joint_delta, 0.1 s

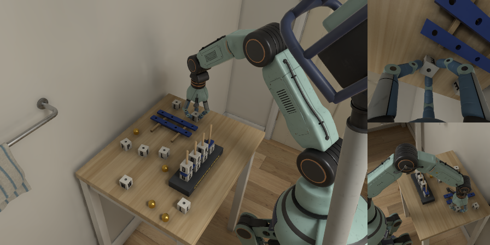R joints 26 29 92 7 49 -20, 463 -237 33, 0 0 -100, 98 -18 0, 34, tips 0 -23 146, 23 13 146, -23 13 146. Torso joints 152. Base. Camera 101 727 880, 30 -69 -66, -91 -42 3

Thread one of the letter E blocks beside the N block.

R500500500500500500484t500503499i495497498m506498498
